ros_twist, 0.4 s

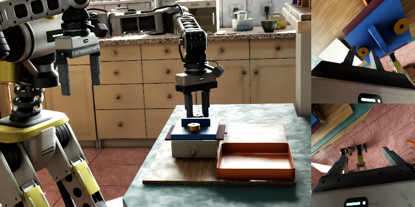R 339 -220 243, 0 0 -100, 0 -100 0, 110. L 495 101 100, 0 0 -100, -55 -84 0, 42. Base. Camera 1087 -1208 469, -47 85 -22, 88 47 -6

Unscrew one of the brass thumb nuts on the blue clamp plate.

right_twist: {linear: {x: 0.000, y: 0.000, z: 0.000}, angular: {x: 0.00, y: 0.00, z: 0.00}}
right_gripper: {position: 0.110}
left_twist: {linear: {x: -0.001, y: -0.001, z: -0.010}, angular: {x: 0.00, y: 0.00, z: 0.00}}
left_gripper: {position: 0.042}
cmd_vel: {linear: {x: 0.000, y: 0.000}, angular: {z: 0.000}}
